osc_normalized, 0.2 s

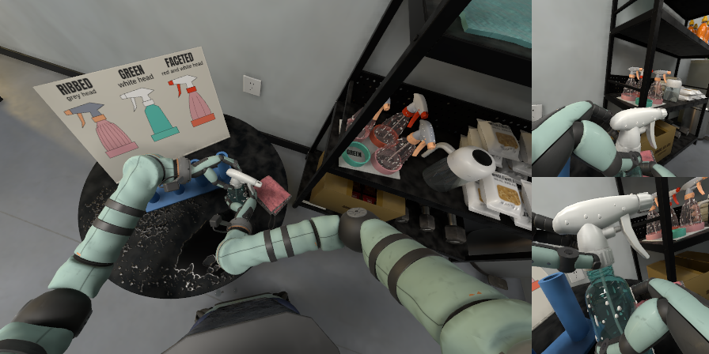R 554 -23 65, 79 36 -50, 41 -91 0, 50, tips 12 7 105, 17 68 105, 3 72 105. L 555 -20 159, -46 -70 -55, -74 64 -19, 27, tips 16 -19 104, 18 -59 105, 4 -58 105. Base. Head -12 34. Camera 333 -17 636, 41 -17 -90, -17 -98 10

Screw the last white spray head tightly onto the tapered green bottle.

[0.000, 0.000, 0.000, 0.000, 0.000, 0.000, 0.13, 0.000, 0.000, 0.000, 0.000, 0.000, 0.000, 0.000, 0.000, 0.000, 0.001, -0.006, 0.011, 0.000, 0.000, 0.000, 0.32, 0.013, 0.089, 0.019, 0.001, -0.064, 0.013, 0.000, -0.032, 0.007, 0.000, 0.000, 0.000, 0.000, 0.000]
